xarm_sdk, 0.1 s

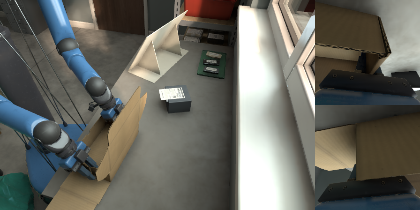R 562 -183 26, 54 9 -84, -17 99 0, 26. L 532 54 26, 40 9 -91, -14 99 4, 14. Base. Camera 940 -391 738, -34 62 -71, 88 48 0
right.set_servo_cartesian([562.3, -183.3, 26.0, -179.7, 33.1, -170.2])
right.set_gripper_position(239)
left.set_servo_cartesian([532.4, 53.8, 26.0, 177.5, 24.2, -172.9])
left.set_gripper_position(125)
base.move(0.0, 0.0, 0.0)

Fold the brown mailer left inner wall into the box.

right.set_servo_cartesian([562.2, -183.4, 20.7, -180.3, 33.5, -170.4])
right.set_gripper_position(243)
left.set_servo_cartesian([534.3, 54.7, 20.6, 175.6, 25.0, -173.2])
left.set_gripper_position(0)
base.move(0.0, 0.1, 0.0)
